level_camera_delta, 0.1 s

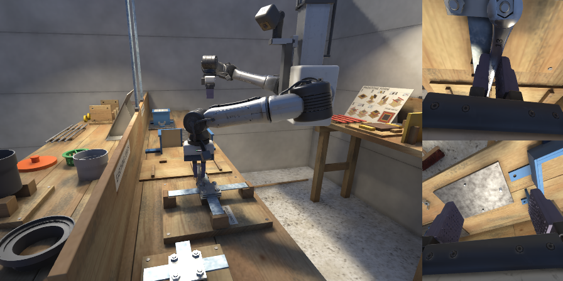R -6 131 1281, 0 100 0, -1 0 -100, 94. L -40 323 694, 1 100 0, -100 1 -8, 13. Base. Camera 394, 0 29 96, 100 0 0

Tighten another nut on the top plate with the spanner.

R500500500 L511499500500518500487 B500500500
